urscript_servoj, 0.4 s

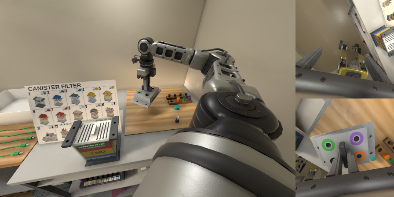R joints 89 85 -80 101 92 -100 9, 374 -453 215, -1 0 -100, 14 -99 0, 14. L joints 148 40 -115 101 134 -98 54, 362 178 417, 0 0 -100, 0 -100 0, 110. Torso joints 470. Base. Head -54 38. Camera 91 -70 506, 46 -64 -61, -81 -59 0
servoj([1.5610, 1.4749, -1.3949, 1.7710, 1.6032, -1.7412, 0.1573]) # right
rq_move(223) # right
servoj([2.5846, 0.6976, -2.0131, 1.7603, 2.3417, -1.7090, 0.9434]) # left
rq_move(0) # left
set_torso([0.470])
set_base([0.000, 0.000, 0.0000])
set_head([-0.9435, 0.6616])

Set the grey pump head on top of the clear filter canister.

servoj([1.7189, 1.2809, -1.4409, 1.9113, 1.7060, -1.8158, 0.8607]) # right
rq_move(255) # right
servoj([2.5859, 0.6993, -2.0128, 1.7602, 2.3423, -1.7102, 0.9428]) # left
set_base([0.000, 0.000, -0.0005])
set_head([-0.9423, 0.6616])
